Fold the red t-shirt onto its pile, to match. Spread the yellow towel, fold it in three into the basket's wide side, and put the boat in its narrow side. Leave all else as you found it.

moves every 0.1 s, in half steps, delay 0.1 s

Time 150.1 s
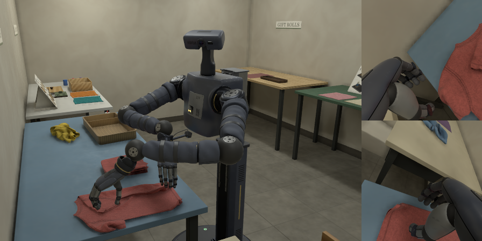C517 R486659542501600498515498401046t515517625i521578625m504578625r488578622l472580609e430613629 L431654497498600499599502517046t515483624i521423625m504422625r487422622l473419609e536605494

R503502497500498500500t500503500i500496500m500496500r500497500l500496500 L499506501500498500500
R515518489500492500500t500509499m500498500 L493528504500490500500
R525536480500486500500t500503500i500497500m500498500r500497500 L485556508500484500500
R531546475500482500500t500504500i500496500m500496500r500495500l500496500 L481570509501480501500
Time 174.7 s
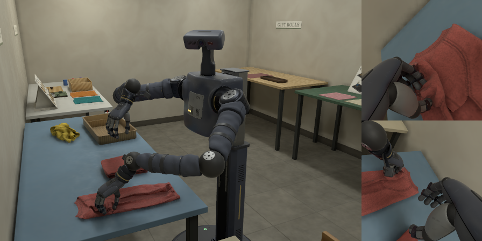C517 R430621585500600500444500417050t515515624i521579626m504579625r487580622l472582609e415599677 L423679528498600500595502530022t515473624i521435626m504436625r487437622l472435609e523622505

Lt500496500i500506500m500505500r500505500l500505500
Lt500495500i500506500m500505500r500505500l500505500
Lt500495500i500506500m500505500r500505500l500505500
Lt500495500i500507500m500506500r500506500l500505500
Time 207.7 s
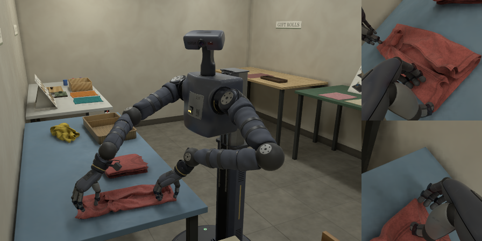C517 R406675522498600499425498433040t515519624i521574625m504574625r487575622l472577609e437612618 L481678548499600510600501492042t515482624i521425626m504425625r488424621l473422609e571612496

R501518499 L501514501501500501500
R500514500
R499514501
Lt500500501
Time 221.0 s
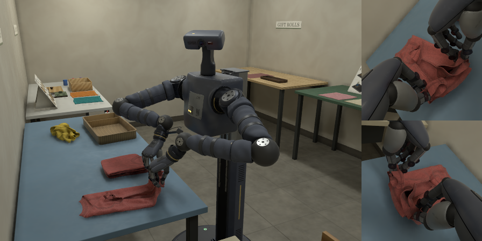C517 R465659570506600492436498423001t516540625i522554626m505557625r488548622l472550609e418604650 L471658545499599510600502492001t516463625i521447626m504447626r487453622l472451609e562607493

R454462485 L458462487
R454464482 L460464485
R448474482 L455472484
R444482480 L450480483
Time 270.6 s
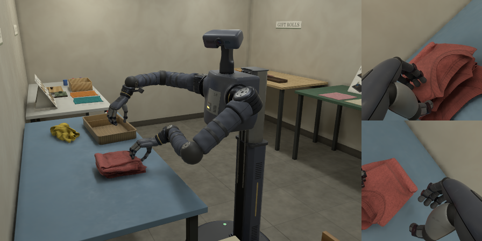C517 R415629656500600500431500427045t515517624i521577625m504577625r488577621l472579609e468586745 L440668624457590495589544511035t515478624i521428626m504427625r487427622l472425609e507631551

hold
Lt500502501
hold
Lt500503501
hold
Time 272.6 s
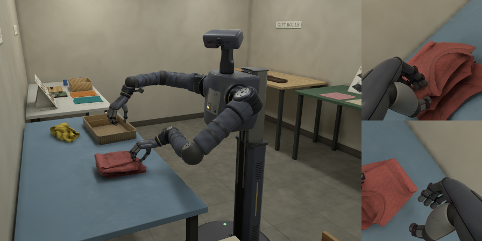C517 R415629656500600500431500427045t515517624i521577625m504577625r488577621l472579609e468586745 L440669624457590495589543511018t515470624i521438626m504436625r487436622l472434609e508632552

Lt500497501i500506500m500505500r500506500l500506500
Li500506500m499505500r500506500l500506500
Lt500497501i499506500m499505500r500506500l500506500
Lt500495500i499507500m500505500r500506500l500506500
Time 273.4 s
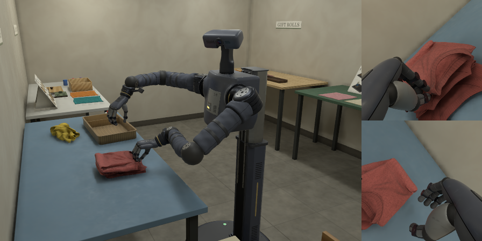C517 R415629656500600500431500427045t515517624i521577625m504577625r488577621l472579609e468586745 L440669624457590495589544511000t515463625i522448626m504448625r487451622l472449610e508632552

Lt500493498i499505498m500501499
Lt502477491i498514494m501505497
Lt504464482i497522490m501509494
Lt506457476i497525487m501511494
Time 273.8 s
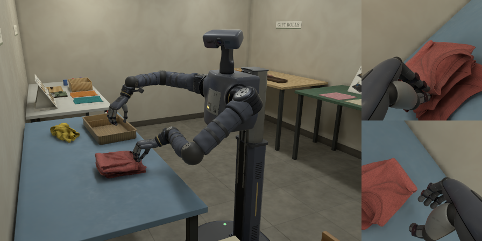C517 R415629656500600500431500427045t515517624i521577625m504577625r488577621l472579609e468586745 L440669624457590495589544511000t515462625i521449626m504450625r487452622l472451610e508632552

Lt506458477
Li496525487
hold
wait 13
L502488496e493488495
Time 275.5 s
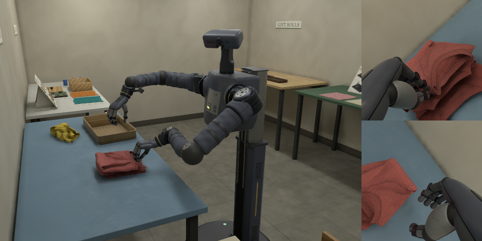C517 R415629656500600500431500427045t515517624i521577625m504577625r488577621l472579609e468586745 L440669624457590495589544511000t515460625i522448626m502452624r487453622l472451610e508632552

L502474493
L500468492
L500468492
L504480486500504500500
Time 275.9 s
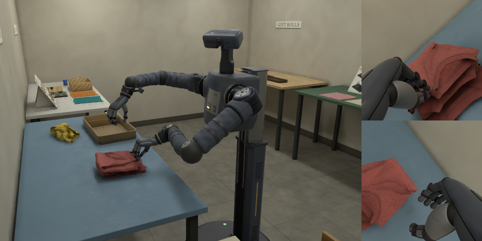C517 R414629656500600500431500427045t515517624i521577625m504577625r488577621l472579609e468586745 L440664623457590495589544511000t515460625i522448626m502452624r487453622l472451610e507629550

L507494480499510499500
L508500479500514500500
L510498478500514500500
L510498478500514500500
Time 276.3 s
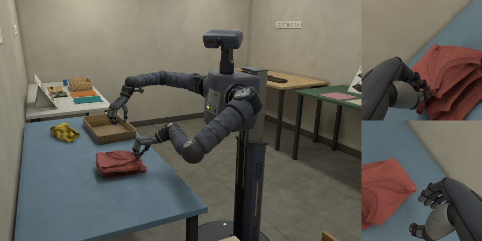C517 R414629656500600500431500427045t515517624i521577625m504577625r488577621l472579609e468586745 L442662619457590498590544504000t515460625i522447626m502452624r487453622l472451610e510627542

L508502479501512499500
L508508488e511490479
L504514496500502500500
L501518499
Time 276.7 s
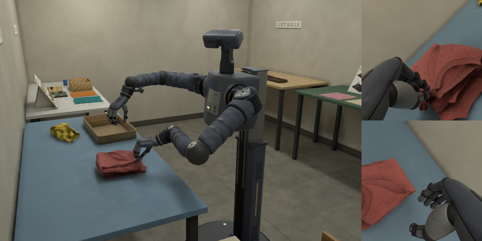C517 R415629656500600500431500427045t515517624i521577625m504577625r488577621l472579609e468586745 L444663616457590501590543498000t515460625i522447626m502452624r487453622l472451610e512625537

L501518499
L500510500
hold
hold
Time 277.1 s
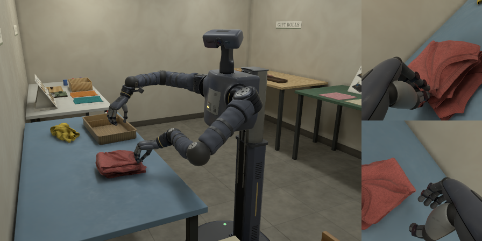C517 R415629656500600500431500427045t515517624i521577625m504577625r488577621l472579609e468586745 L444666616457590501590543498000t515460625i522447626m502452624r487453622l472451610e513627538

hold
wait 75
L501504499
L501506499t505461478i496526487
Lt503473487i497516493m502502498r500494500l499494501
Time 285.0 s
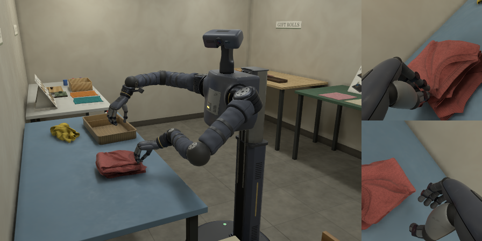C517 R415629656500600500431500427045t515517624i521577625m504577625r488577621l472579609e468586745 L444667616457590501590543498000t515460625i522447626m502452624r487453622l472451610e513627538

Lt501498497i499497499m502487501r500487501l498486501
Lt500517500i500484500m501479502r500478500l500478500
Lt501521500i503481499m501479501r500483500l501481499
Lt500522501i502481499m501485500r501491499
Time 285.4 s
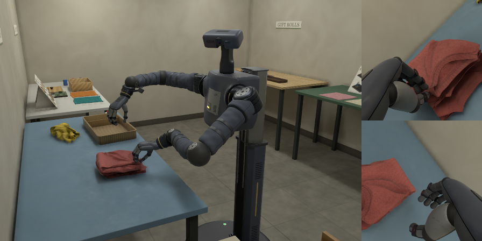C517 R415629656500600500431500427045t515517624i521577625m504577625r488577621l472579609e468586745 L444667616457590501590543498021t515471624i520435626m504434626r487434622l472431610e513627538

Lt500509500i501492499m500494499r500494499l501494499
Lt500502500m500498500
L501498501m500499500r500495500l500498500
L508492500
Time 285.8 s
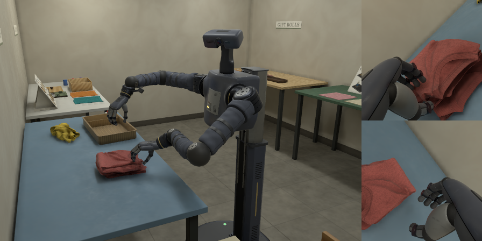C517 R415629656500600500431500427045t515517624i521577625m504577625r488577621l472579609e468586745 L444667616457590501590543498038t515480624i521427625m504427625r487428621l472425609e513627538

L514486501t500501500i500499500m500498500r500497500l500498500
L517484498m500499500
L517480498t500504500i500496500m500497500r500497500l500496500
L507472496500506494500l500497500
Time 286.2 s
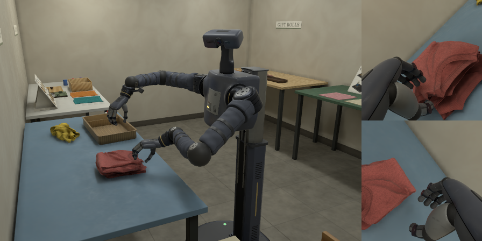C517 R415629656500600500431500427045t515517624i521577625m504577625r488577621l472579609e468586745 L447663615457590501590543498040t515481624i521425625m504425625r487425621l472423609e514626536

L500462494499512490500t500504500i500496500m500496500r500496500l500496500e488456478
L496456493499514487500t500503500i500497500m500496500l500497500
L495456491498514486500t500504500i500497500m500496500r500496500l500496500
L488462492497518484500t500504500i500496500m500496500r500496500l500496500
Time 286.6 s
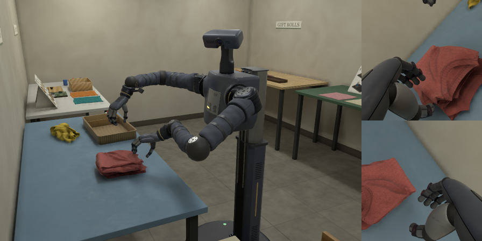C517 R414629656500600500431500427045t515517624i521577625m504577625r488577621l472579609e468586745 L447655614465594504593535489049t515485624i521421625m504421625r487421621l472418609e512617531

L480468493497522484500t500504500
L478470493497522484500t500504500i500496500m500496500r500496500l500496500
L476470492495522486500r500497500
L476470492495524486500t500505500i500495500m500495500r500495500l501498500
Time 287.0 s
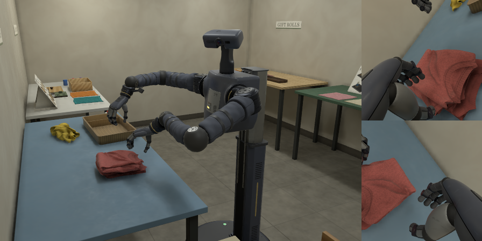C517 R414629656500600500431500427045t515517624i521577625m504577625r488577621l472579609e468586745 L443648613477597505593523472058t515490624i521417625m504416625r487416621l472413609e510605528

L478470493497524484500t500503500i500497500m500497500r500497500l500498500
L478470493495522483500t500505500i500495500m500495500r500495500l500496499
L479472495495520486500e484450509
L487484498498512491500e490468507
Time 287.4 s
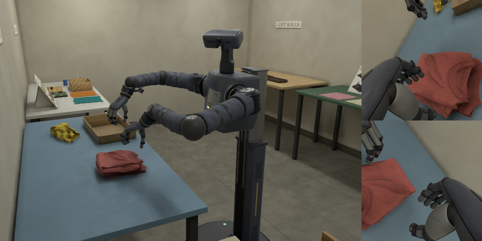C517 R414629656500600500431500427045t515517624i521577625m504577625r488577621l472579609e468586745 L438642611490599504589511456068t515494624i521412625m504411625r487411621l472409609e507594529

L497496500500504497500
hold
hold
L500500500
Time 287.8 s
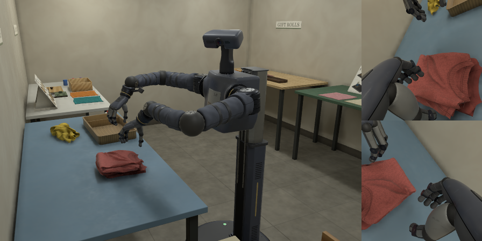C517 R415629656500600500431500427045t515517624i521577625m504577625r488577621l472579609e468586745 L438641611491599505588510454069t515495624i521411625m504411625r487410621l472409608e507593529

hold
B504500500
B517500500
B533500500
B544500502
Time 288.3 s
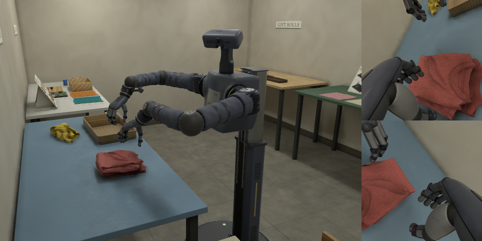C517 R412628656499600500431500427045t515517624i521577625m504577625r488577621l472579609e462586743 L434640610490599504588511454070t515495624i521411625m504411625r487410621l472409608e499593527

B547500503
B542500502
B529500501
B512500501
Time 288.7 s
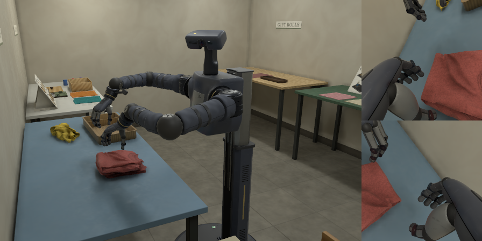C517 R391630647501600501431501427045t515517624i521577625m504577625r488577621l472579609e445586736 L414642602492600505588510454070t515495624i521411625m504411625r487410621l472409608e483593520

hold
hold
hold
hold
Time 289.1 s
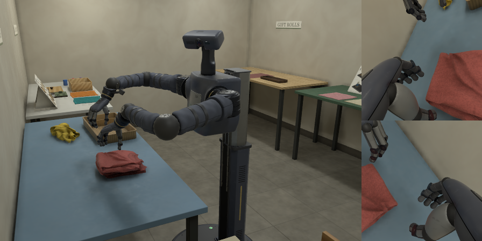C517 R392629647500600500432500427045t515517624i521577625m504577625r488577621l472579609e444586736 L415641602491599504588510454070t515495624i521411625m504411625r487410621l472409608e483593520

hold
hold
hold
L481506503499514499500t500502500i500499500m500499500r500499500l500499500
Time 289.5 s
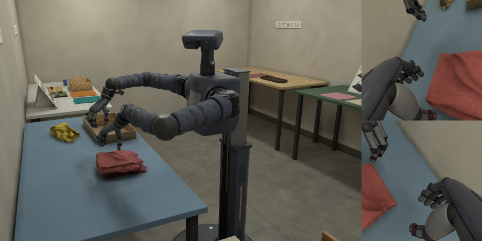C517 R391629647500600500431500427045t515517624i521577625m504577625r488577621l472579609e444586736 L414641602491599505588510454070t515495624i521411625m504411625r487410621l472409608e483593520

L456516508497526494500t500503500i500498500m500498500r500498500l500498499
L444518510499530493500
L446518509499532496500t500502500i500498500m500498500r500498500l500499499
L449516509499532496500l500497499
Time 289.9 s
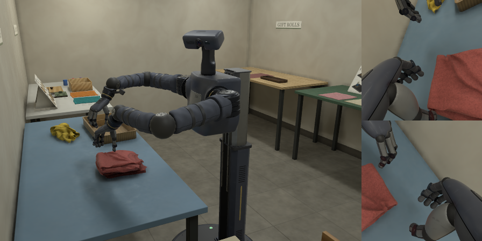C517 R391630647500600500431500427045t515517624i521577625m504577625r488577621l472579609e444586736 L405644604496600505578506438074t515498624i522409625m504409625r487408621l473410609e478593527

L451516509499532496500t500502500i499498500m500498500r500498500l500495498
L449516509499532496500
L446518509496532496500t500502500i500498500m500498500r500498500
L446516509496532496500i500498500l499497499
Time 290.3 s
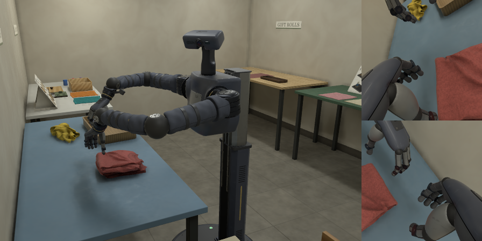C517 R391629647500600500431500427045t515517624i521577625m504577625r488577621l472579609e444586736 L393649606502600503559502419078t514500624i521407625m504407625r487406621l473407608e470598541

L451520509499530496500
L467538508499518499500
L481560509
L485568508
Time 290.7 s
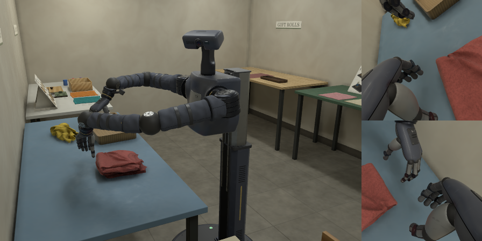C517 R391629647500600500431500427045t515517624i521577625m504577625r488577621l472579609e444586736 L386655608505600502547500412080t514501624i521406625m504406625r487406621l472404607e465602559

L485566508
L494556505
L504548504
L507542502
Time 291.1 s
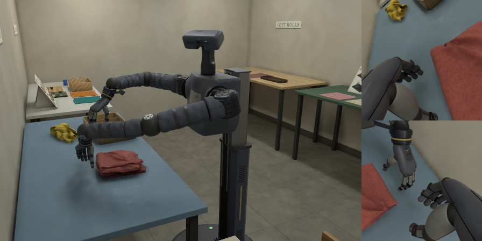C517 R391629647500600500431500427045t515517624i521577625m504577625r488577621l472579609e444586736 L384668610505600502547500412080t514501624i521406625m504406625r487406621l472404607e466608568

L507538502
L510522502
L514508504
L517500504e505502461
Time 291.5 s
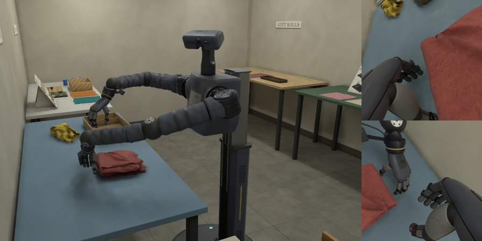C517 R391629647500600500431500427045t515517624i521577625m504577625r488577621l472579609e444586736 L386675611504600502547500412080t514501624i521406625m504406625r487406621l472404607e467611566

L518498505
L517498504
L517500504
L517500504
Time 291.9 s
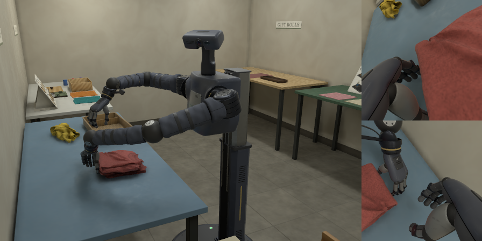C517 R391629647500600500431500427045t515517624i521577625m504577625r488577621l472579609e444586736 L389675612504600502547500412080t514501624i521406625m504406625r487406621l472404607e468612559

L518500505
L518500505
L517500504
L518500505
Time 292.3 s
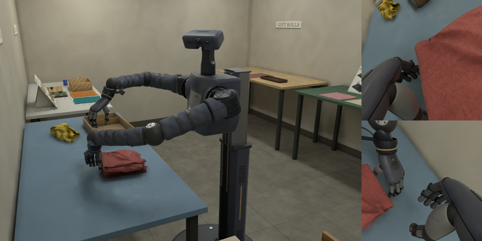C517 R391629647500600500431500427045t515517624i521577625m504577625r488577621l472579609e444586736 L393675613504600502547500412080t514501624i521405625m504406625r487406622l472404607e469612554

L517500504
L511500503
hold
hold
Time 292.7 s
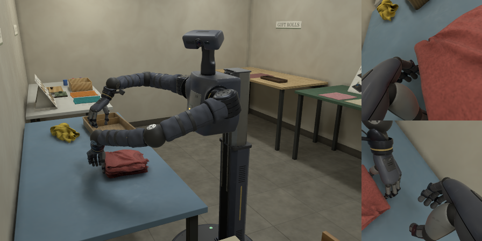C517 R391629647500600500431500427045t515517624i521577625m504577625r488577621l472579609e444586736 L396675614504600502547500412080t514501624i521405625m504406625r487406621l472404607e470613552

Lt501500500
hold
L499500499
L490496495
L481492491
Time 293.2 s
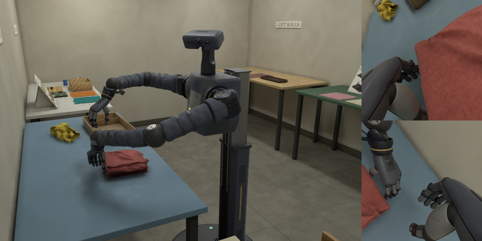C517 R391629647500600500431500427045t515517624i521577625m504577625r488577621l472579609e444586736 L395675613504600502547500412080t515501624i521406625m504406625r487406622l472404607e470612552

L476490489
L478484490t500499500i500501500r500503500l500503501
L486454488500492503500t500493501i500504501m500502500r500502500l500502501
L494422487498484504500t500496500i500504500m500503500r500503500l500502501e498450453
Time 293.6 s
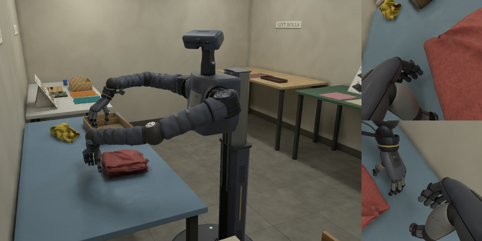C517 R391630647500600500431500427045t515517624i521577625m504577625r488577621l472579609e444586736 L390670611504600502549500413078t515499624i521407625m504406625r487407621l472406607e469610554

L498408483497480506500t500493500i500504500m500502500r500503500l500502501
L502410485497478506500t501483499i500509500m500505500r500504500l500504501
L516428482498474504500t500499500i500501500m500501500
L531450477503468503500t500489500i500507500m500506500r500503500l500503501
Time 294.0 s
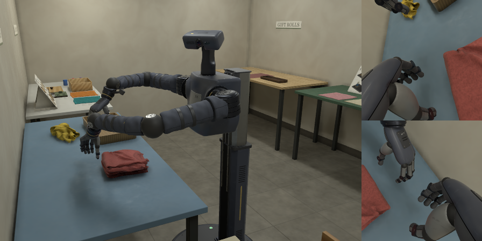C517 R391629647500600500431500427045t515517624i521577625m504577625r488577621l472579609e444586736 L391651607499600500563500423059t516486624i521414626m504411625r487411621l472410609e470597542

L538460476504466504500t499506500i501500500m500503500
L541460476503466503500t500502500i500502500m500504500r500503500l500503500
L541460476503466503500m500502500l500501500
L539460478503464503500t500500499i500502500m500504500r500504500l500503500e526460460
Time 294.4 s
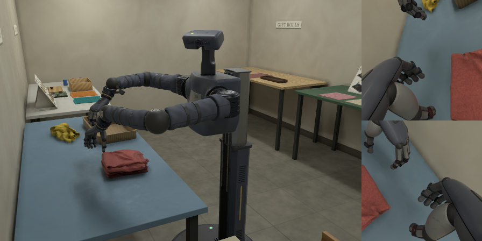C517 R391629647500600500431500427045t515517624i521577625m504577625r488577621l472579609e444586736 L400642602496600502581505441060t515490625i521415626m504414625r487414621l472413609e476589528

L539460478504464502500t500494500i500503500m500501500e526462463
L538460476504464502500t500498500m500503500r500503500l500504500e523466471
L538460476503466503500t500493500i500504500r500502500
L539462478501466501500t501485498i500508499m500506499r500503500l500503500
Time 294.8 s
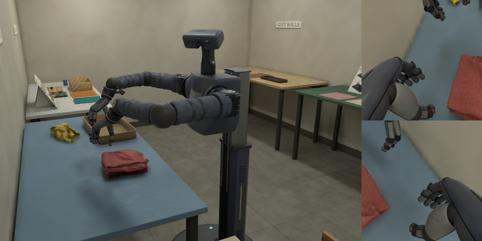C517 R391630647500600500431500427045t515517624i521577625m504577625r488577621l472579609e444586736 L408634597492600502593508465053t515486625i521419626m504417625r487417621l472416609e482581521

L538458479501464501500t500498500i500502500m500501500
L536462481503466503500t500504500m500502500
L523476487501480501500
hold
